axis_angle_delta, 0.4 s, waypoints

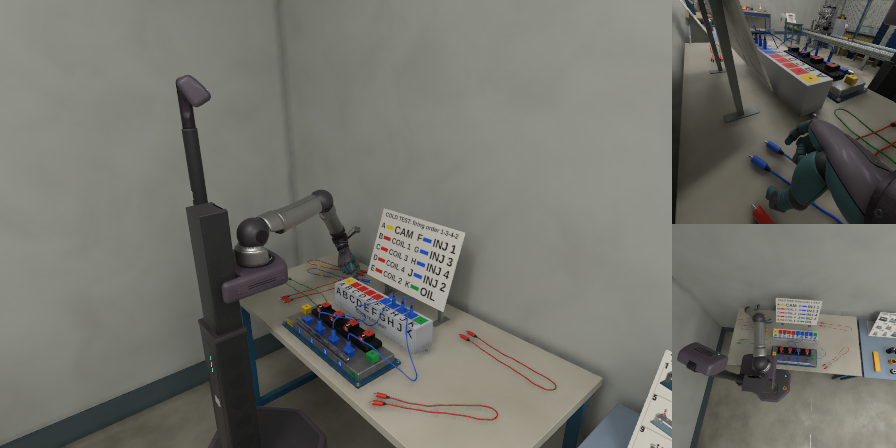R 600 65 42, 33 -38 -86, -76 -65 0, 45, tips 14 5 122, 15 89 123, 6 43 74, -10 40 66, -22 39 59. Base. Camera -535 -1305 903, 56 76 -32, 79 -61 -4

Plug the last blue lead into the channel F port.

position: 3.5 -1.4 -0.9; rotation: 0.65 -0.76 -0.01 13.3; gripper: 4.6; thumb: 0.1 0.0 0.0; middle: 0.0 0.0 0.0; ring: 0.0 0.0 0.0; little: 0.0 0.0 -0.1
base: 0.0 0.0 0.0
